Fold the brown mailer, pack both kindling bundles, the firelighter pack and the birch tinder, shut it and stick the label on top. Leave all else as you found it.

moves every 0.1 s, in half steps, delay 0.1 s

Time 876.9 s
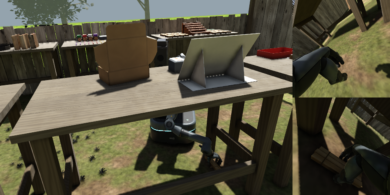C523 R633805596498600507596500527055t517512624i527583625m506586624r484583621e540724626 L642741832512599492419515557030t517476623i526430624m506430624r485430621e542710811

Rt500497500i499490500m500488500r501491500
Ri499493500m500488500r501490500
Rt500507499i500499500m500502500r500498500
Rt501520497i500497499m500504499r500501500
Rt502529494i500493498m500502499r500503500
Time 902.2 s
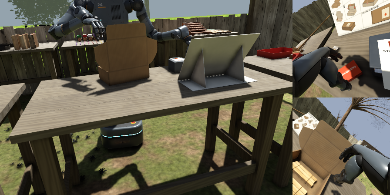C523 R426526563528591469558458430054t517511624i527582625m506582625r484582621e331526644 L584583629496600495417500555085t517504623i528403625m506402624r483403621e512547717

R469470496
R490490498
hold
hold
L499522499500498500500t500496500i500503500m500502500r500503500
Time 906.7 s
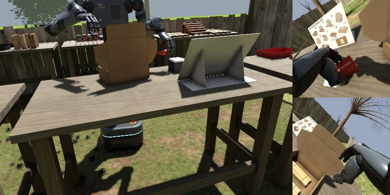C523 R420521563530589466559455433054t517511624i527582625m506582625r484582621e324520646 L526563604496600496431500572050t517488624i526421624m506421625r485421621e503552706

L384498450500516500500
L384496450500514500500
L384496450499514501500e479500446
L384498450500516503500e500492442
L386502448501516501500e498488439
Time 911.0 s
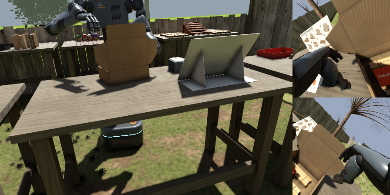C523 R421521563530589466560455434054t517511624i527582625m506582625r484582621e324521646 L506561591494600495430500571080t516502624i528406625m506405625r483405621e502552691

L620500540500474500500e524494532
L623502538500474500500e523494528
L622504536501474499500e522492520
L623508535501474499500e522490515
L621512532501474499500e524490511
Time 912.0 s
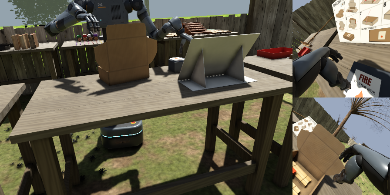C523 R420521563530589466559455434054t517511624i527582625m506582625r484582621e324520646 L573567608497600495405499531080t516502624i528406625m506405625r483405621e516547699

L621524515499476499500
L624516515499476499500
L624506515500478497500
L624508515499478496500
L618518515497480497500
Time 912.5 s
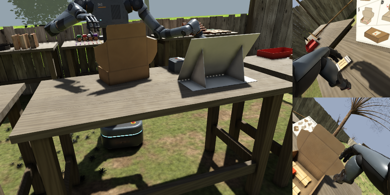C523 R420521563530589466559455434054t517511624i527582625m506582625r484582621e324520646 L607572613498600494400499510080t516502624i528406625m506405625r483405621e526539689

L592534513499484499500
L551554504500490497500
L520552501
L503526500
L499504499
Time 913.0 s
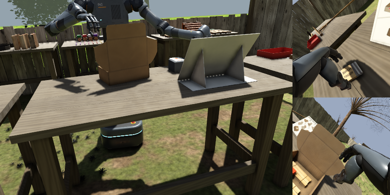C523 R421521563530589466560455434054t517511624i527582625m506582625r484582621e324520646 L624583615499600493400499499080t516502624i528405625m506405625r483405621e532530678

hold
hold
hold
hold
L499500499
L499500499
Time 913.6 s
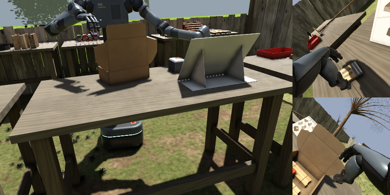C523 R421521563530589466560455434054t517511624i527582625m506582625r484582621e324520646 L624583615500600493400500499080t516502624i528405625m506405625r483405621e532530678

hold
hold
L499522499500502500500t500496500i500505500m500505500r500504500
L497544500500504500500
L497550500500504500500t500496500r500504500
L500540500499504499500t500497500i500502500m500501500
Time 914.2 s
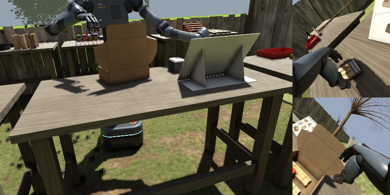C523 R420521563530589466560455434054t517511624i527582625m506582625r484582621e324520646 L624588615500600494400500501073t517499624i528409625m506409625r483408621e531530677

L499524501t500499500i500501500
L499508501i500499500
Li500499500
Lt500498500i500503500m500503500r500502500
Lt500492500i499510500m500509500r501508500
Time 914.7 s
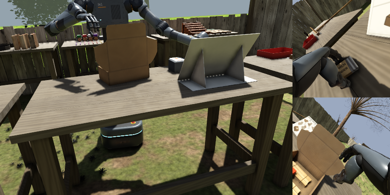C523 R420521563530589466559455434054t517511624i527582625m506582625r484582621e324520646 L624593615500600493400501503070t517497624i528410625m506410625r484410621e530530676

Lt500489500i499512500m500512500r501512500
Lt500489500i499512500m500512500r501512500
Lt500490500i500505500m500512500r501510500
Lt500501500i500500501m500505500r500505500
Li500501500m500499500r500501500
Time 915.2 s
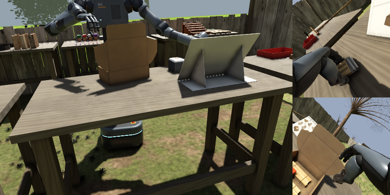C523 R420521563530589466560455434054t517511624i527582625m506582625r484582621e324520646 L624593615501600493400501503047t517486624i526423625m506423624r485424621e530530676

Lt500497500i500503500m500499500r500501500
Lt500491499i500505499m500501500
Lt501488499i500506499m500502500
Lt501490499r500502499
Lt501489499i499508499m500505500
hold
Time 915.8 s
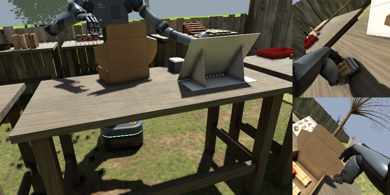C523 R420521563530589466560455434054t517511624i527582625m506582625r484582621e324520646 L624593615500600493400501503046t517486624i526423625m506423624r485425621e530530676

Lr500501500
hold
L499500499
L499490499
L500476500
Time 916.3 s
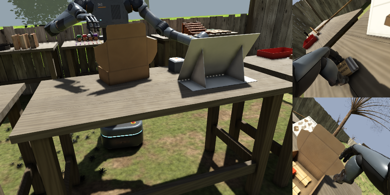C523 R420521563530589466560455434054t517511624i527582625m506582625r484582621e324520646 L624593615500600493400500503046t517486624i526424625m506424625r485425621e530530676

L501460501
L499446501e511500520
L497430500
L489418500500502500500
L459412497501508501500
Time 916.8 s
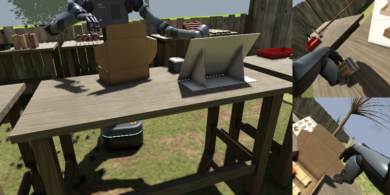C523 R420521563530589466560455434054t517511624i527582625m506582625r484582621e324520646 L623579615500600493400501503046t517486624i526424625m506424625r485425621e532531680

L428414494501512501500
L398438491500516500500
L380466492500520500500
L370484490501522501500e462540547
L369490489500524503500e460534543
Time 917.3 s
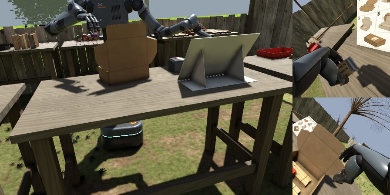C523 R420521563530589466560455433054t517511624i527582625m506582625r484582621e324520646 L599563613500600493401501517046t517486624i526424625m506424625r485425621e527539691

L369494486500524503500e461530534
L369494483501522501500e461526526
L369494480501522501500e464522517
L371496476500522503500e466520510
L371496473500522503500e467518503
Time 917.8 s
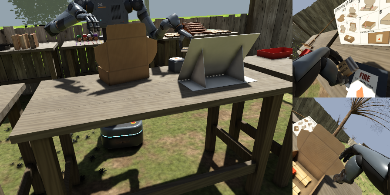C523 R420521563530589466560455434054t517511624i527582625m506582625r484582621e324520646 L564560609498600493407501537046t517486624i526424625m506424625r485425621e516547701

L372498469501522501500e470514495
L372498464501522501500e472512488
L374500462501522501500e474510481
L377500459499522501500e474510475
L378500455499520501500e474508467
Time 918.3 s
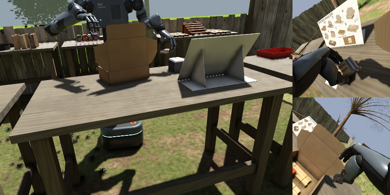C523 R420521563530589466560455434054t517511624i527582625m506582625r484582621e324520646 L529560600497600495416500555046t517486624i526424625m506424625r485425621e508550699

L377502454501520501500
L378502452501520501500
L378502450499522501500
L381504447499522501500
L381504447499520501500e468494442
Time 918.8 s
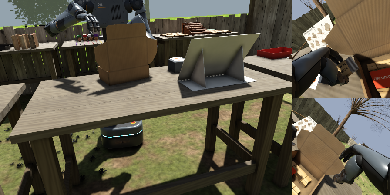C523 R420521563530589466560455433054t517511624i527582625m506582625r484582621e324520646 L495561587496600495429500570046t517486624i526424625m506424625r485425621e500552688

L381502450500520500500e483486439
L380502448500520500500e488480435
L383504448500520503500e488474432
L380508448500520503500e491468426
L388518451499520501500e491466432
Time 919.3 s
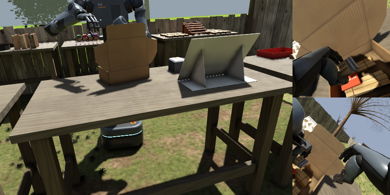C523 R420521563530589466560455434054t517511624i527582625m506582625r484582621e324520646 L463562573495600496443500582046t517486624i526424625m506424625r485425621e494547670

L419552464499514501500e494478459
L455588479500508503500t500489498i500507499e505488485
L485596492e510498502
L499582499
L503558503
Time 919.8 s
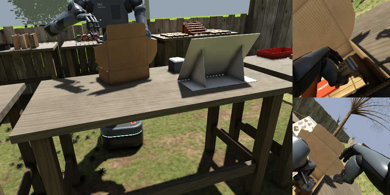C523 R420521563530589466559455434054t517511624i527582625m506582625r484582621e324520646 L447580566494600497451500587046t516486623i526424625m506424625r485425621e493542660

L501534501
L500518500
L500512500
hold
hold
